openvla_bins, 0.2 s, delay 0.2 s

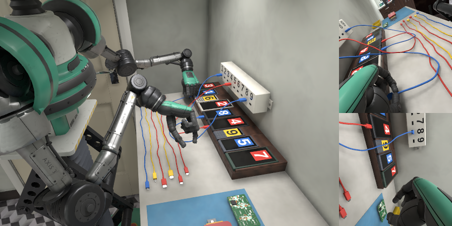R 57 84 667, 31 94 -11, 91 -26 32, 11, tips 15 29 124, 15 66 125, 6 43 74, -10 40 66, -22 39 59. L 85 -76 1143, -6 91 41, -28 -41 87, 0, tips 18 -38 107, 20 -52 109, 7 -45 63, -10 -43 55, -22 -42 51. Base. Camera 1418, -6 -85 -52

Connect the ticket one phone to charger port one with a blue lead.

128 128 128 128 128 128 30 128 128 128 128 128 128 128 128 128 128 128 128 128 128 128 133 126 129 128 128 128 1 128 128 128 128 128 128 128 128 128 128 128 128 128 128 128 128 128 128
